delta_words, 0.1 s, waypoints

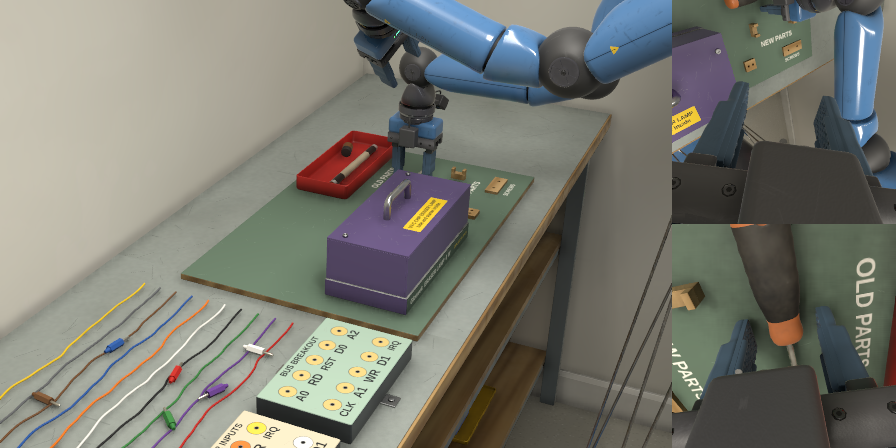R 170 841 1885, 0 100 0, -90 0 43, 50. L 117 539 1658, 30 74 60, 58 -64 50, 55. Base. Camera 873, 1 45 89, 100 -2 0

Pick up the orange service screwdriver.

R down 4 tipaway 0 L right 0 B500500500
